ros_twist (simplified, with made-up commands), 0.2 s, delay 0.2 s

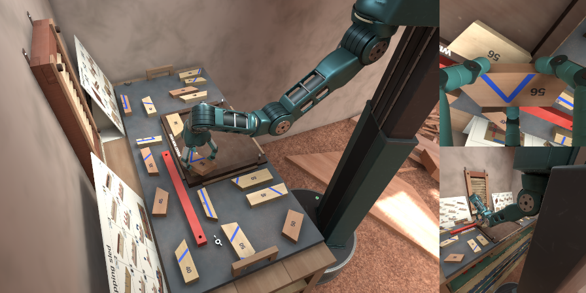R 579 179 115, -1 3 -100, -49 87 3, 67, tips 0 -39 152, 33 19 152, -42 24 153. Base. Camera 459 846 872, 4 -69 -72, -100 -7 1

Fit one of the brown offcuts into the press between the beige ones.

twist: {linear: {x: 0.054, y: -0.241, z: -0.053}, angular: {x: -0.03, y: 0.01, z: -0.97}}
gripper: {position: 0.053}
thumb: {thumb_x: 0.000, thumb_y: 0.000, thumb_z: 0.000}
index: {index_x: 0.000, index_y: 0.000, index_z: 0.000}
middle: {middle_x: 0.000, middle_y: 0.000, middle_z: 0.000}
cmd_vel: {linear: {x: 0.000, y: 0.000}, angular: {z: 0.00}}
